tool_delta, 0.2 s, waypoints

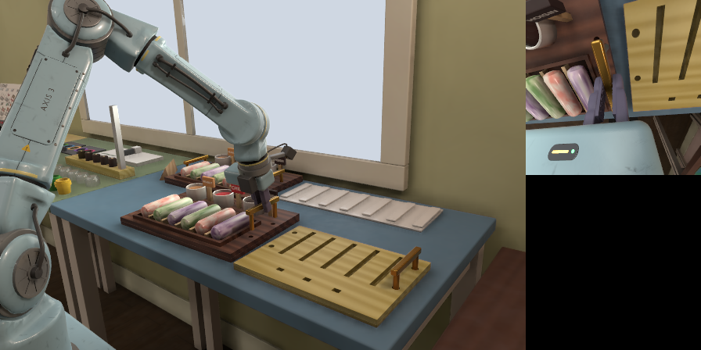R -11 329 861, 16 96 21, 78 1 -63, 11. Base. Camera 415, -1 29 96, 100 5 0

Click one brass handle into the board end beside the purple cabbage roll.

R497487506501500499489 B500500500
